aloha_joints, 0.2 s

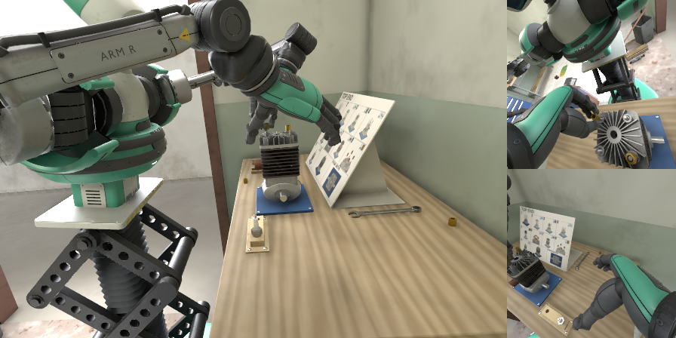R joints 88 92 -65 128 108 -53 39, 420 -206 251, -8 57 -82, 99 15 0, 96, tips 15 -17 120, 21 111 121, 4 111 122, -13 112 119, -28 109 99. L joints 110 34 -89 92 139 -100 -91, 390 67 229, 0 0 -100, 90 43 0, 7, tips 14 -34 125, 24 -56 126, 6 -56 124, -10 -41 61, -22 -40 55. Torso joints 250. Base. Camera 374 -680 347, -4 95 -30, 100 1 -9
[1.912, 0.593, -1.559, 1.599, 2.418, -1.740, -1.580, 0.08, 0.014, -0.034, 0.125, 0.024, -0.056, 0.126, 0.006, -0.056, 0.124, -0.010, -0.041, 0.061, -0.022, -0.040, 0.055, 1.529, 1.609, -1.136, 2.239, 1.885, -0.929, 0.681, 1.00, 0.015, -0.017, 0.120, 0.021, 0.111, 0.121, 0.004, 0.111, 0.122, -0.013, 0.112, 0.119, -0.028, 0.109, 0.099, 0.250, 0.000, 0.000, 0.000]

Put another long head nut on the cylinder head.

[1.907, 0.589, -1.560, 1.601, 2.413, -1.733, -1.579, 0.00, 0.016, -0.038, 0.124, 0.023, -0.053, 0.124, 0.006, -0.056, 0.125, -0.010, -0.041, 0.062, -0.021, -0.040, 0.056, 1.529, 1.609, -1.136, 2.239, 1.886, -0.929, 0.680, 1.00, 0.015, -0.017, 0.120, 0.021, 0.111, 0.121, 0.004, 0.111, 0.123, -0.013, 0.112, 0.119, -0.028, 0.110, 0.099, 0.250, 0.000, 0.000, 0.000]
